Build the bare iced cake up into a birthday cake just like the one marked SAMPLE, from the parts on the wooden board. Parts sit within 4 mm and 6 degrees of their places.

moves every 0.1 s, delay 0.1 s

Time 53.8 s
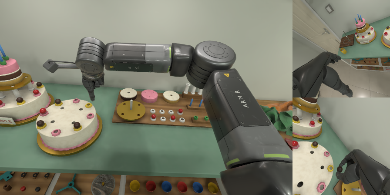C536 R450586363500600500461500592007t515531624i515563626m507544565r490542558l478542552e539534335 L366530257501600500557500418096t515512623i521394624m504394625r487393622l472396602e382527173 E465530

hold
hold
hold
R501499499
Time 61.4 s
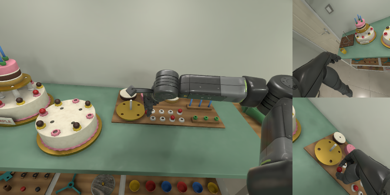C536 R503600361500600500474500596007t515530625i516561626m507544565r490541558l478541552e586544328 L366530257500600500557500418096t515512623i521394624m504394625r487393622l472396602e381527173 E465530

R438481469500488500500e448481519
R439482469500488500500e448480515
R440482469500488500500
R439481469500488501500
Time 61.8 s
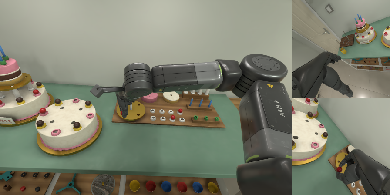C536 R478593349501600500459500591008t515530625i516561626m507545564r490542558l478541552e565536334 L366530257500600500557500418096t515512623i521394624m504394625r487393622l472396602e382527173 E465530

R440482469500488501500
R439482469500488501500
R440482469500490500500e442486495
R442487470500491500500e443487491
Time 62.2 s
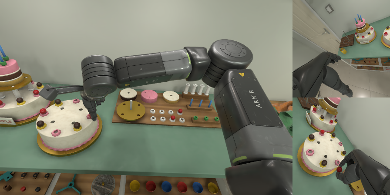C536 R454586337500600500444500583008t515530625i516561626m507545564r490542558l478541552e542531334 L366530257500600500557500418096t515512623i521394624m504394625r487393622l472396602e382527173 E465530

R445496472500493501500t502508498i500493498r500501499
R459508479500496501500
R478517488500498501500
R494517496
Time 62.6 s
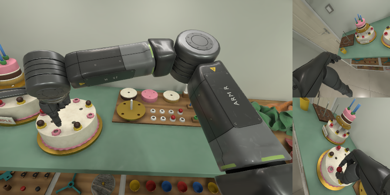C536 R435586327501600500438501578007t516530625i515561626m507545564r490543557l478541552e526530331 L367530257501600500557500418096t515512623i521394624m504394625r487393622l472396602e382527173 E465530

R501510500
hold
hold
hold
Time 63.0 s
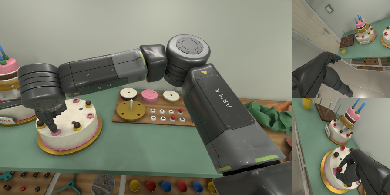C537 R433590327500600500437500578007t516530625i515561626m507545564r490543557l478541552e525531331 L367530257500600500557500418096t515512623i521394624m504394625r487393622l472396602e382527173 E465530

R501505501
R502510502t500506498i501494498
R503510501t500502500i500498500
R502505500t500499500i500501500
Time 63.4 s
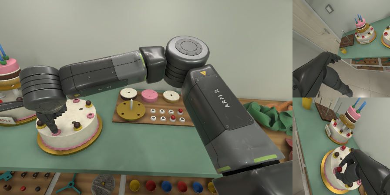C536 R434592327500600500437500578008t516530624i515561626m507545564r490543557l478541552e525533332 L367530257501600500557500418096t515512623i521394624m504394625r487393622l472396602e382527173 E465530

Rt500499500i500501500
Rt500498500i500502500
Rt500498500i499502500
Rt500495500i499507500m500500502r500499501l500499501
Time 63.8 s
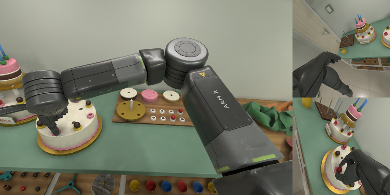C536 R434593327500600500437500578011t516528625i515563626m507545564r490543557l478541552e525533332 L367530257501600500557500418096t515512623i521394624m504394625r487393622l472396602e382527173 E465530

Rm500499505r500498503l500498504
Rt500498499i500504499m500500504r500497504l500499503
Rm500499506r500499506l500499503
R503498500m500499505
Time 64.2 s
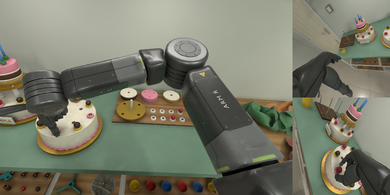C537 R434593327500600500437500578018t515524624i515569626m507544569r490540561l478540555e525533332 L367530257501600500557500418096t515512623i521394624m504394625r487393622l472396602e382527173 E465530

Rr500501503l501500502
Rm499500502r500500502
R501499500l501500502
Rl500500502
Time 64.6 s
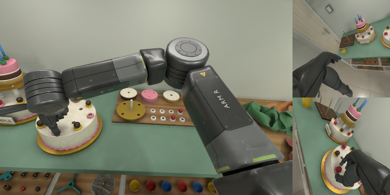C536 R434593327500600500437500578017t515524624i515570625m506543574r490540566l479539558e525533332 L367530257501600500557500418096t515512623i521394624m504394625r487393622l472396602e382527173 E465530

hold
R501492500l500500501
R502479500500501500500
R511470504500503500500
R528472512500505500500
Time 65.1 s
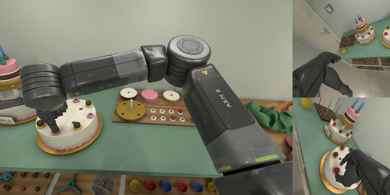C536 R435587328500600500439500579017t515524624i515570625m506543574r490540566l479539559e527530331 L367530257501600500557500418096t515512623i521394624m504394625r487393622l472396602e382527173 E465530

R546483520500506500500t500499501
R560498526500507500500
R565508529500509500500e560508507
R567512530500510500500e560509502
